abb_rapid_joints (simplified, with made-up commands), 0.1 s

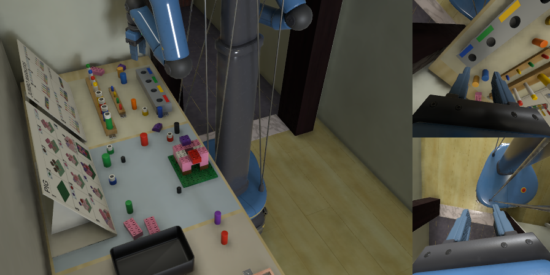R joints -1 -56 141 -1 -96 -4, 73 -219 88, -19 -1 -98, -9 100 0, 46. L joints -4 -26 144 0 -112 27, 273 204 156, 10 0 -100, -39 92 -4, 45. Torso joints 701. Base. Camera -1101 950 1056, 58 -47 -67, -63 -78 0
T_ROB_R: MoveAbsJ [-0.9,-55.9,141.2,-0.6,-96.2,-4.2], v10, fine, tool0;
T_ROB_R: g_MoveTo 46.1;
T_ROB_L: MoveAbsJ [-3.5,-26.4,144.2,-0.3,-112.1,26.6], v10, fine, tool0;
T_ROB_L: g_MoveTo 45.1;
Set_torso [700.5];
Set_base [0.0,0.0,0.0];

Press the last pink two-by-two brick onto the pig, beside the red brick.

T_ROB_R: MoveAbsJ [0.2,-55.3,141.0,-0.8,-96.9,-5.3], v50, fine, tool0;
T_ROB_L: MoveAbsJ [-1.5,-22.1,140.1,-0.3,-113.2,22.0], v200, fine, tool0;
Set_base [-0.4,0.1,0.0];
